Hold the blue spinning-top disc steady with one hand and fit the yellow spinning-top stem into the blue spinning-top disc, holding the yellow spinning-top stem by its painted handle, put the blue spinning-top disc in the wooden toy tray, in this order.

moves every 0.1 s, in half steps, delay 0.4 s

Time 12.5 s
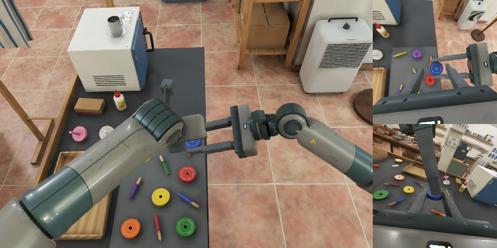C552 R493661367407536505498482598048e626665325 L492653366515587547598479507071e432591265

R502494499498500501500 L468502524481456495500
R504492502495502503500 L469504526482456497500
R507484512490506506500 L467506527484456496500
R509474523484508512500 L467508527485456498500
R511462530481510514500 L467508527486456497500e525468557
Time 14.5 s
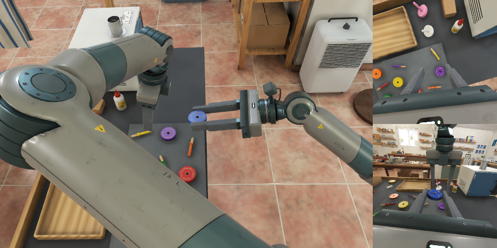C552 R496650378403522509511508599048e628663327 L464662390482598504510497599057e456561311

L485520514497462511500
L488518507499470510500
L493514504499478510500
L497510499500484507500
L500506500500490504500
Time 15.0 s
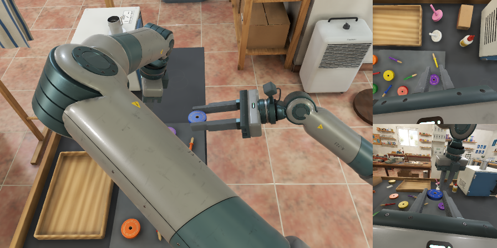C552 R496650378403522509511508599048e628663327 L459667395474596493478501598028e464564323

hold
hold
hold
L500512496
L497530495
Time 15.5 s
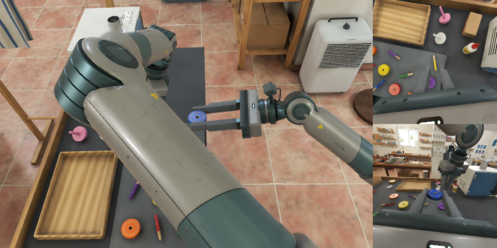C552 R496650378403522509511508599048e628663326 L458670396471595490466500594028e468566327

L494558494500498500500e517526525
L494572494e540514539
L494568494e558502549
L498548497500500500500e562496549
L498530497e557494540
L499518498e546496530
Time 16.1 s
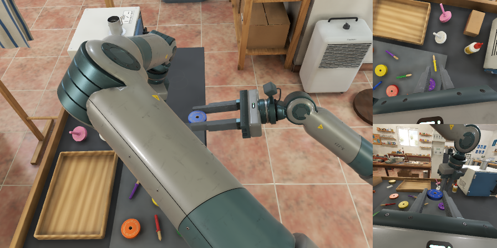C552 R496650378403522509511507599048e628663327 L457677395471595489466500594028e470568330

L499510498e533502524
L501504497
hold
hold
hold
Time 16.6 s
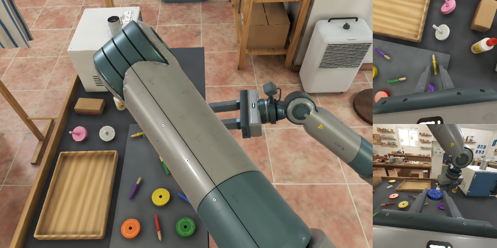C552 R496650378403522509511508599048e628663327 L456687395471595489465500594028e481566338

L502498499501500502472
hold
hold
hold
hold
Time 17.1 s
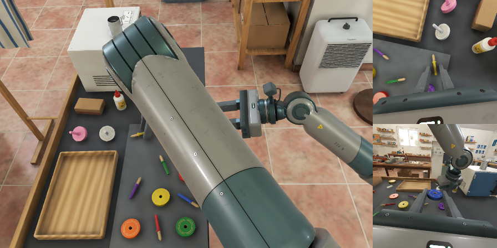C552 R496650378403522509511508599048e628663327 L456687395471595489465500594023e482565338

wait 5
L503486498e491506496
L505470497502500499500e479496485
L510450494505498492500e453486461
L516436488512496486500e436472441
L525428483520494476500e423460420
L532424480526492470500e420456406
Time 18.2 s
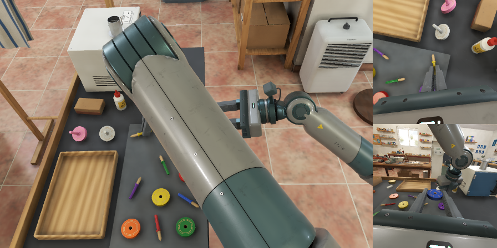C552 R496650378403522509511508599048e628663327 L457686395471595490466500594007e481565337

L537424480528490465500
L540428481529490464500
L540432481528488462500
L541436480527490460500
L543438479527490460500
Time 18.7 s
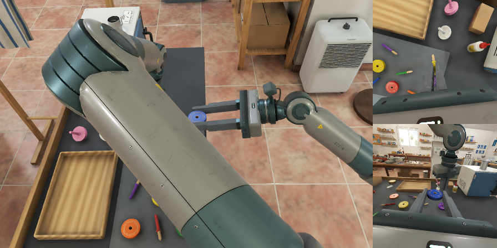C552 R496650378403522509510507599048e628663327 L461671392487599503461492592007e465555320

L543440479526490458500
L543442479526490458500
L542442477525492459500
L543444479523492458500e441580403
L543444479523492458500
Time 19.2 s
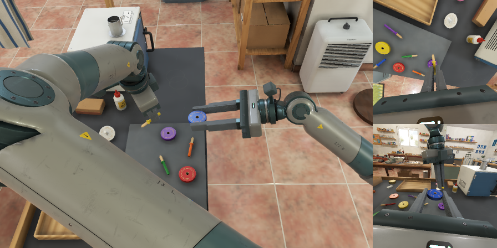C552 R496650378403522509510508599048e628663327 L470658388515596524450486586007e449556296

L543448479522492456500
L543448479522492456500
L545450477521494457500
L546452479521494457500
L546454479520496455500e489656443
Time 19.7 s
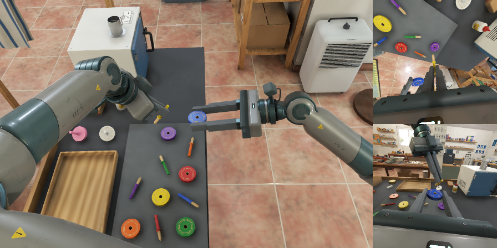C552 R496650378403522509511508599048e628664327 L478646384540581542441489580007e436572274

L544456480520496455500e500654451
L544460480519498454500e510640459
L546466484520498455500e517626466
L545472489517498459500e520610476
L540480492515500463500e522594487
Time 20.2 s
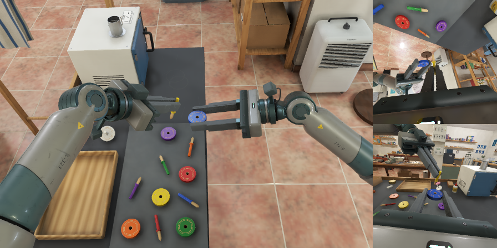C552 R496650378403522509511508599048e628663327 L487637381561558555435497576007e432603260

L533490496511500472500
L526498501507500481500
L520504502504500491500
L515506502
hold
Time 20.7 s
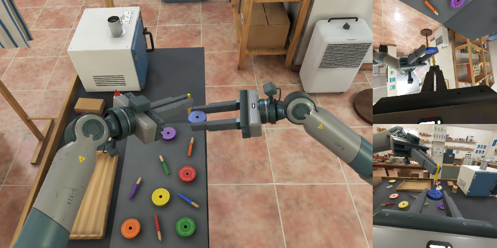C552 R496650378403522509511508599048e628663327 L495632379573533560434507575007e435622255

L506502499
hold
hold
hold
hold
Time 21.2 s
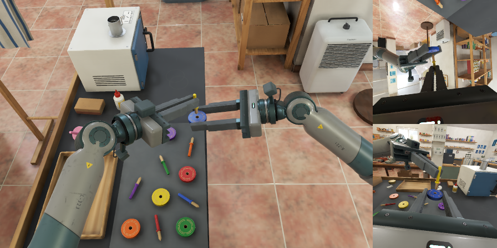C552 R496650378403522509511508599048e628663327 L499633379574527561435510575007e437629255

hold
L502496496
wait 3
L503506493
L503514493
L505522492
L504526495
L504526495
L504524495
L503526493
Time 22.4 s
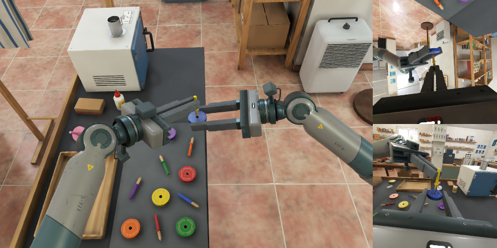C552 R496650378403522509511508599048e628663327 L499635379574527561435509575007e437630254

L503528493
L503528493
L504530495
L504528495
L504522495
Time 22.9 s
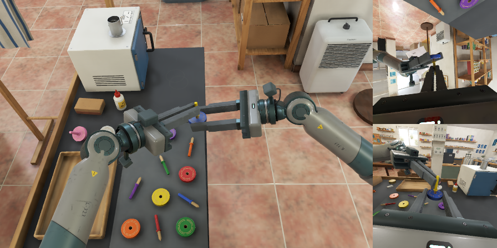C552 R496650378403523509510508599048e628663327 L499640378574526562435509575007e438633253

hold
R501486497 L504512495
L504502495
L504494495
L503486498
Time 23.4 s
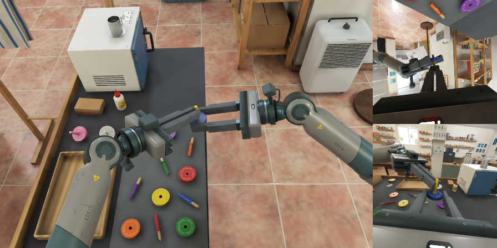C552 R496651378403524509511507599048e628663327 L499643378575525562435509575007e439636252

L503482498
L503486498e498494508
Le501502506
L503492498
hold
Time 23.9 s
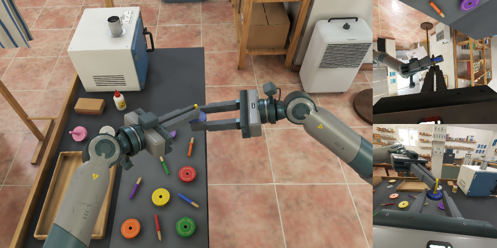C552 R496649378403522509511508599048e628663327 L499641378574526561435509575007e438633253

hold
L502500496
R503508498499500498523 L502504496
L502506496
hold
hold
